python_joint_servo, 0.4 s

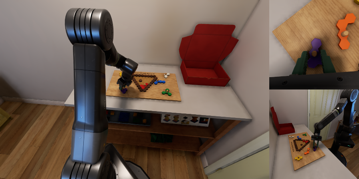R joints 50 43 83 27 45 -77, 421 -406 54, 36 6 -93, 17 -99 0, 28. Torso joints 432. Camera -108 -56 656, 53 -47 -71, -66 -75 0
arm.servo_j([0.867, 0.754, 1.454, 0.465, 0.790, -1.346])
arm.gripper.move(0.028)
torso.move(0.432)

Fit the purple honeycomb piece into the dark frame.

arm.servo_j([0.863, 0.775, 1.453, 0.474, 0.771, -1.355])
arm.gripper.move(0.001)
